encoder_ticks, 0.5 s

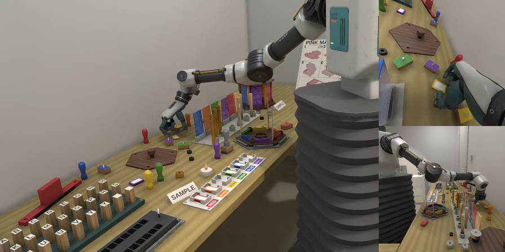R joints 25 47 52 73 -63 -44, 462 -566 16, -3 14 -99, 98 20 0, 23, tips 17 21 106, 17 73 107, 6 43 74, -10 40 66, -21 39 60. Torso joints 385. Base. Camera 625 921 546, -14 -94 -32, -98 18 -10
2334,2583,2640,2876,1329,1550,23,17,21,106,17,73,107,6,43,74,-10,40,66,-21,39,60,385,0,0,2048

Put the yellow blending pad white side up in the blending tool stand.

2364,2558,2567,2869,1352,1496,22,16,21,107,17,73,107,6,43,74,-10,40,66,-21,39,60,385,0,0,2048
